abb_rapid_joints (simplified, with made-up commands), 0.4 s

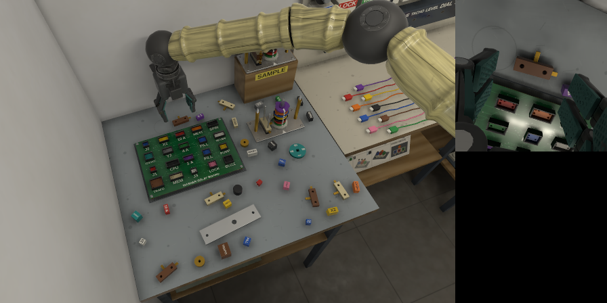R joints 98 15 58 54 -64 -72 -127, 982 -110 889, -1 0 -100, -35 -94 0, 76. Torso joints 657. Base. Camera 396 246 1679, 39 -38 -84, -71 -70 -2
MoveAbsJ [98.4,15.2,57.6,54.2,-64.5,-71.6,-127.2], v10, fine, tool0;
g_MoveTo 76.3;
Set_torso [657.0];
Set_base [0.0,0.0,0.0];

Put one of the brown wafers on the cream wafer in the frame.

g_MoveTo 61.2;
